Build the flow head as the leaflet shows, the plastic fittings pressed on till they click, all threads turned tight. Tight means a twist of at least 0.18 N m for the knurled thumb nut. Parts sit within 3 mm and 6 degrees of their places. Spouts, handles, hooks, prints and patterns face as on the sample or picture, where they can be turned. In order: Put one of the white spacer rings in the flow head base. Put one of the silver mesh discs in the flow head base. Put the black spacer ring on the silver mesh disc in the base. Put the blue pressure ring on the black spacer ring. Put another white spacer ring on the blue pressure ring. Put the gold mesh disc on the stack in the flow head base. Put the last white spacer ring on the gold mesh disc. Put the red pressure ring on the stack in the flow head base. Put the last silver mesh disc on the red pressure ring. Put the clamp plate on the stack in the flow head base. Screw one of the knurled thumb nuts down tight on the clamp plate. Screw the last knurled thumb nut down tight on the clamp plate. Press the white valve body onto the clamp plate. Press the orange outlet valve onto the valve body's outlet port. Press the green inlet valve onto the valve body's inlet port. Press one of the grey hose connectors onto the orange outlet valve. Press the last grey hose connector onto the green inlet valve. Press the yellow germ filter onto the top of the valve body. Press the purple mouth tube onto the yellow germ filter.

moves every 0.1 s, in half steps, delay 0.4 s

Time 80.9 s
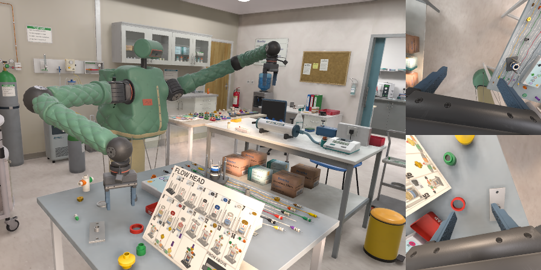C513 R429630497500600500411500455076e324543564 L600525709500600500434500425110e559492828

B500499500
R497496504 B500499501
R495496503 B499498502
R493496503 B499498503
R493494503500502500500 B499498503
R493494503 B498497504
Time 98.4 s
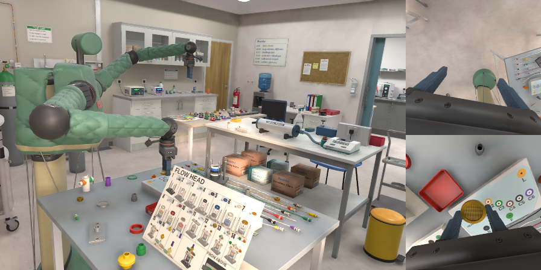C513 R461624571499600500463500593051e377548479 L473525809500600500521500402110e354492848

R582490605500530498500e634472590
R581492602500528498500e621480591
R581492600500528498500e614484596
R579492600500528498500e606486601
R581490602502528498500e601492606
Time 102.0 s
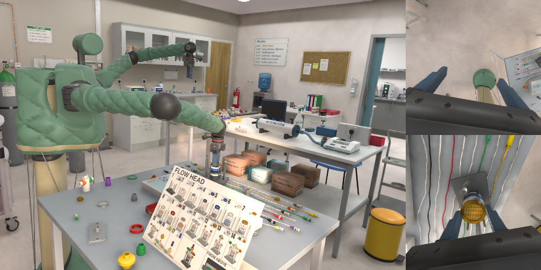C513 R522635644500600500532500595051e459541541 L473526810500600500521500402110e353492848

hold
hold
hold
hold
hold
R498488498
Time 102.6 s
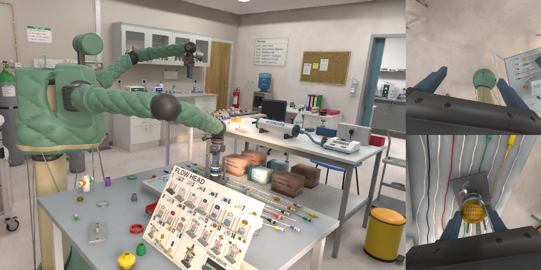C513 R522637644500600500532500595051e459541541 L473526810500600500521500402110e353492848

R498470498e506488511
R497448495500502500500
R493424493500508500500
R471426468500516500509
R439448434500522500500
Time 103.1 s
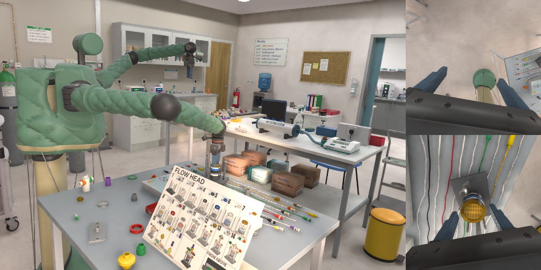C513 R522636644500600500532500595067e459541541 L473526810500600500521500402110e353492848

R416474405500526500500e438494415
R407492396500528500500e429502412
R407500396500528500500e421508410
R409504398500526502500e416514413
R409502400500524502500e410518416
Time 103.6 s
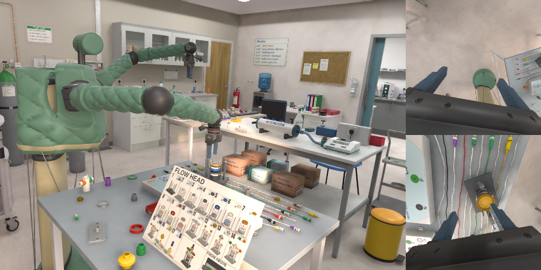C513 R516621638500600500542500591072e452534531 L473526810500600500521500402110e353492848

R407504399500524502500e403524419
R408502402500526502500
R407502398500526500500
R407502399500524500500
R409500400500524502500
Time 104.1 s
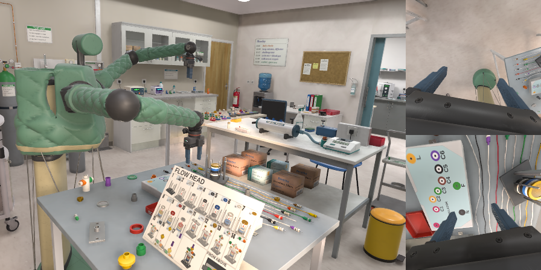C513 R489621608501600500565500576076e427536504 L473526810500600500521500402110e353493848

R407502399500526502500
R408502402500526500500e355536457
R407502399500526500500e345544468
R408500402500524502500e345544478
R408498402500524502500e343538490
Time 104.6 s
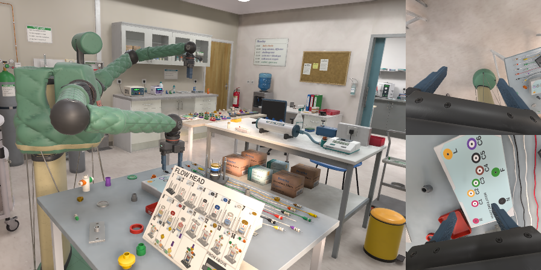C513 R466622583500600500580499561076e391545483 L472525809500600500521500402110e353492848

R409502400498526502500e342536499
R417504397498526500500e348528511
R427504389498528500500e356526520
R442504382500528500500e377520526
R462508375500530502500e407510521
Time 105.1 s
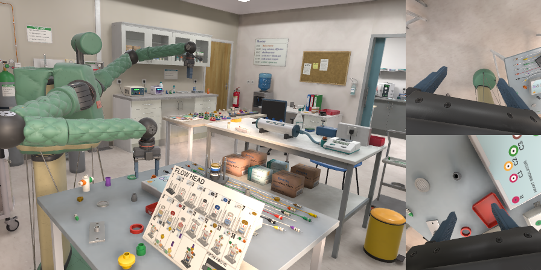C513 R439623553500600501593500538076e344556475 L473525809500600500521500402110e353492848

R483512369500532502500e440504515
R506514369498530500500e474510509
R530514369498530500500e506508499
R547516376498528500500e539498489
R560518383498526500500e560494483
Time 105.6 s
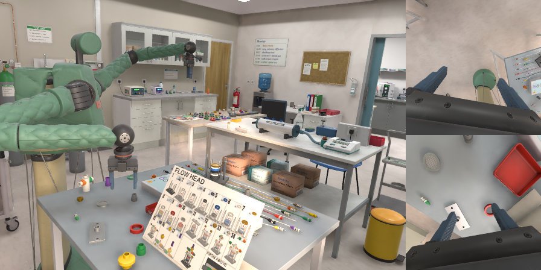C513 R423625522500600501599500512076e306563481 L472525810500600500521500402110e354492848

R570516385498526500500e571496480
R573514389498526500500e581494480
R577516392498526500500e587494481
R582518397498524498500e595490483
R588520398498524498500e609482483
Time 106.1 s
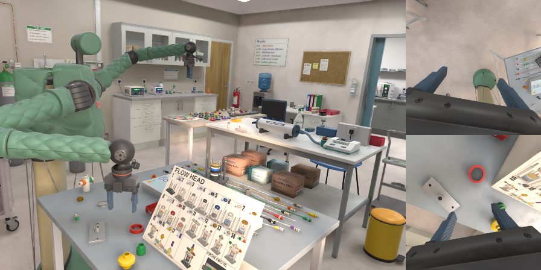C513 R432630491500600501599500487076e306564481 L473526809500600500521500402110e354492848

R591522403498526500500e616478487
R594524409498526500500e628474491
R599524413496526499500e639468497
R603524417496526499500e650462505
R606524424498524498500
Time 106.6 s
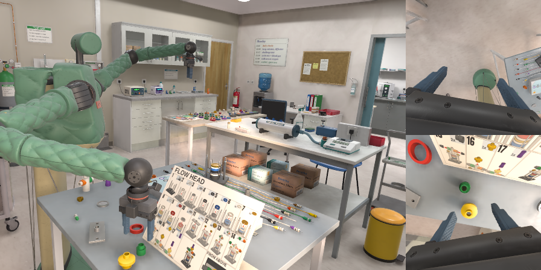C513 R454636459500600501593501462076e328562477 L473525809500600500521500402110e354492848

R600526433498522498500
R594522440496522499500
R587520449496520499500
R577516459498516500500e660486560
R561510468498512498500e634504557
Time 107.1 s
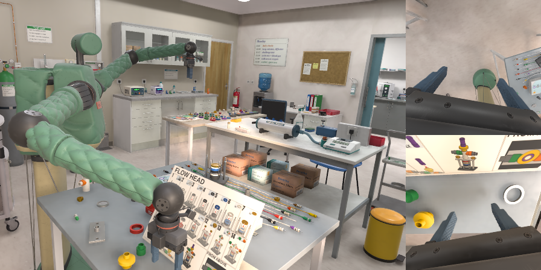C513 R480645435500600502581501441076e362554476 L473525809500600500521500402110e353492848

R542502481496508497500e592516543
R520502493e554518528
hold
hold
hold
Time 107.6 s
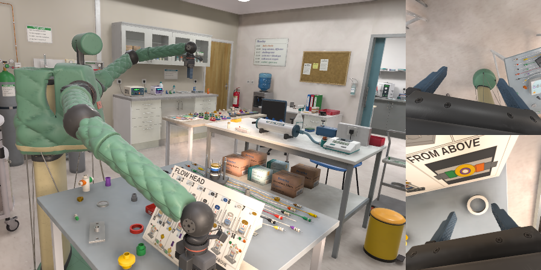C513 R498651423499600501571501430076e399549487 L473526809500600500521500402110e353492848

hold
hold
R497494506
R497492508
hold
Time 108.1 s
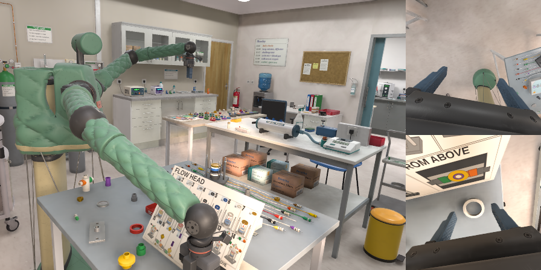C513 R501652422500600500570500429076e403550489 L472525809500600500521500402110e353492848

hold
hold
hold
R492504499500500500493
R489514494
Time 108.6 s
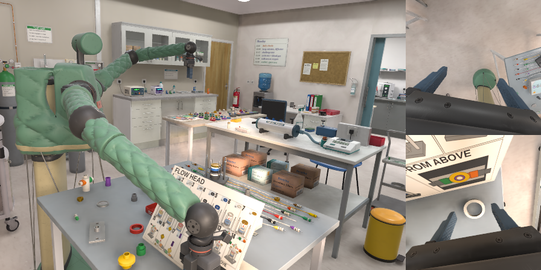C513 R501651422500600500570500429076e403550489 L473525809500600500521500402110e353492848

R491522494e526530515
R494526499e526536515
R494522501e522532514
R496512501
hold
R497496504
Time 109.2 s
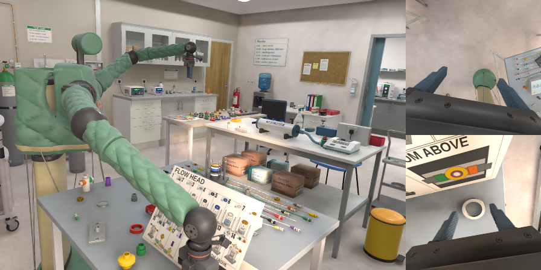C513 R501655421500600500570500429069e404552489 L473525809500600500521500402110e353492848

R495494503500500500478
hold
hold
hold
R498494502
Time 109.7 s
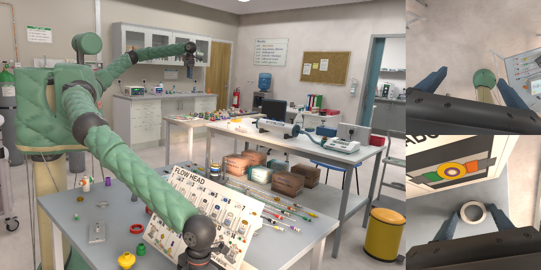C513 R500659421500600500570500429069e405555490 L473525809500600500521500402110e353492848

hold
R497494504500500500493
R497494504500500500504
hold
hold
hold
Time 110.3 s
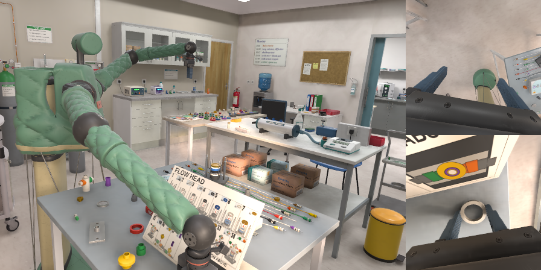C513 R500659421500600500570500429052e405556490 L473525809500600500521500402110e353492848

hold
hold
R496494501
hold
R495494503
R495494503
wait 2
R497478504
R493458505
R477442514500496500500
R456436529500490500500
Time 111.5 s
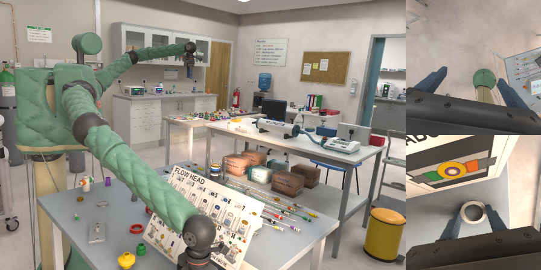C513 R500659421500600500570500429052e405555490 L473525809500600500521500402110e353492848

R433438545500482498500
R416448558500476498500
R404454568502472500500
R399456575502472502500
R400460579502476502500e379516484
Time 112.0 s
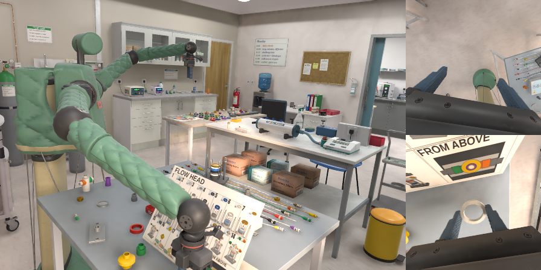C513 R496649424500600500573500431052e392550484 L473526809500600500521500402110e353492848

R401462584502476500500e384520491
R404466590502476500500e395514497
R405472596502474502500e402506502
R411476599502474502500e411506506
R416478604502472500500e417502509
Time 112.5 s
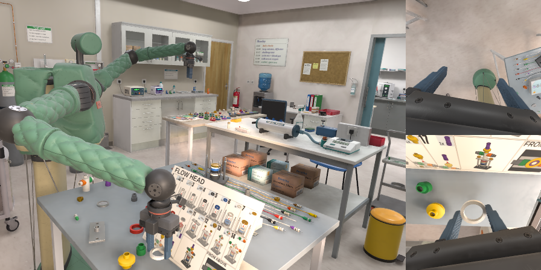C513 R469636444501600499588499452052e352551475 L473525809500600500521500402110e353492848

R419484609502472500500e425500511
R421488610504474503500e437498511
R424490612504474503500e441498512
R428488615502474502500e451494511
R431490622502474502500e455494510
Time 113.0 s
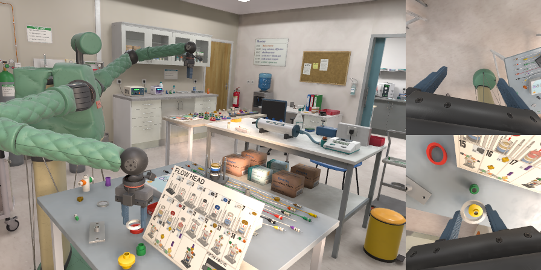C513 R446629470501600499597498475052e322554477 L473525809500600500521500402110e354492848

R439492623502472500500e472494509
R456492626502470500500e494492501
R473492633502470502500e526488491
R496492633502470502500e560494483
R518490633502468500500e593498479
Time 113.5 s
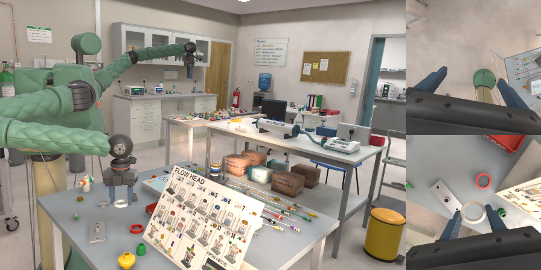C513 R427627501501600499600499498052e305554480 L473525809500600500521500402110e354492848

R542492628502468500500e629496475
R558494616502470502500e653490475
R571494613502472500500e672492485
R580494604500474500500e676492494
R583492601500476500500
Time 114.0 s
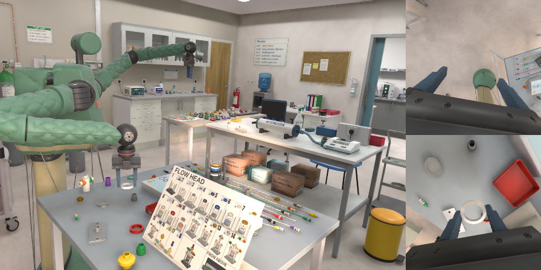C513 R426625536501600499596499527052e312552478 L473525810500600500521500402110e354492848

R584490599500476500500
R586490599500474498500
R586492599502474498500
R586492599502476498500
R584492597500476500500e656482561 Le513500496
